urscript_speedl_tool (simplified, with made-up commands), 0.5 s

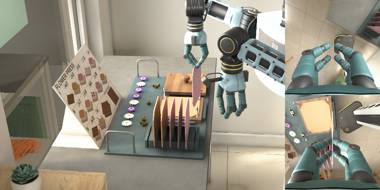R 171 763 1681, 3 100 -6, 96 -4 -28, 0, tips 19 -7 131, 19 7 132, -19 6 131, -19 -7 131. L 223 712 1216, 0 100 0, -27 0 96, 8, tips 19 12 131, 19 -12 131, -19 -12 131, -19 12 131. Base. Camera 1028, -2 47 88, 100 5 0

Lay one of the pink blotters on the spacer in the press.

right: speedl(in_tool([0.052, -0.079, 0.021, -0.40, -0.40, 1.15]), a=5)
right: rq_move(254)
right: set_thumb([0.000, 0.000, 0.000])
right: set_index([0.000, 0.000, 0.000])
right: set_middle([0.000, 0.000, 0.000])
right: set_ring([0.000, 0.000, 0.000])
left: speedl(in_tool([0.000, 0.000, 0.000, 0.00, 0.00, 0.00]), a=5)
left: rq_move(238)
left: set_thumb([0.000, 0.000, 0.000])
left: set_index([0.000, 0.000, 0.000])
left: set_middle([0.000, 0.000, 0.000])
left: set_ring([0.000, 0.000, 0.000])
set_base([0.000, 0.000, 0.000])
